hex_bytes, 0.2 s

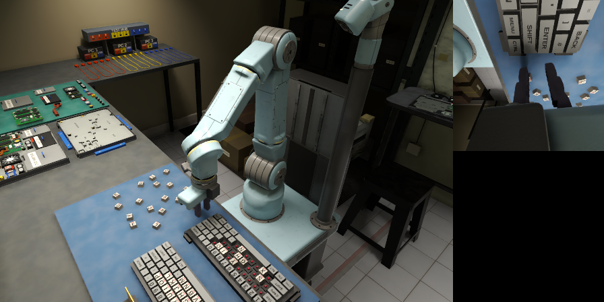R -56 594 608, 0 100 0, -64 0 -77, 24. Camera 1508, 0 56 83, 100 -1 0

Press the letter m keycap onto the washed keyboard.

68375086E7F581178BAAA
